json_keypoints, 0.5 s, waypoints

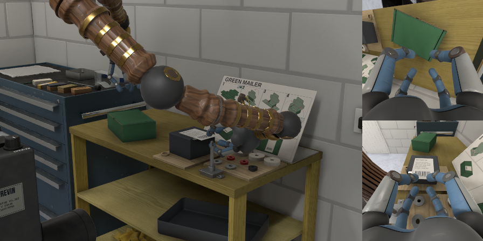R 535 -501 92, 13 93 -34, 67 -34 -67, 37, tips 0 -28 179, 28 0 179, 0 28 179, -28 0 179. L 698 40 173, -18 -33 -93, -60 78 -16, 60, tips 0 40 179, 40 0 179, 0 -39 179, -40 0 179. Base. Camera -746 -1324 573, 77 58 -27, 60 -80 0
{"right": {"points": [519.5, -612.9, 132.5, 515.9, -491.6, 110.5, 553.9, -510.8, 72.5], "thumb": [0.0, -28.2, 179.0], "index": [28.1, -0.1, 178.8], "middle": [0.0, 28.5, 178.8], "ring": [-28.1, -0.5, 178.9]}, "left": {"points": [720.1, 78.8, 284.7, 674.2, 70.9, 167.1, 722.0, 8.3, 179.7], "thumb": [0.0, 40.1, 178.9], "index": [39.8, -0.1, 178.6], "middle": [0.4, -39.2, 178.9], "ring": [-39.5, -0.2, 178.8]}, "base": [0.0, 0.0, 0.000]}

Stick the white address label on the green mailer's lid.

{"right": {"points": [524.3, -578.0, 128.6, 520.8, -456.6, 106.6, 559.0, -476.0, 68.5], "thumb": [0.0, -28.4, 179.1], "index": [28.3, -0.1, 178.9], "middle": [0.0, 28.8, 178.9], "ring": [-28.4, -0.5, 179.1]}, "left": {"points": [720.0, 78.9, 284.7, 674.1, 71.0, 167.1, 721.9, 8.4, 179.7], "index": [39.9, 0.0, 178.6], "middle": [0.4, -39.6, 179.0], "ring": [-39.8, -0.2, 178.4]}, "base": [0.1, 0.0, 0.000]}
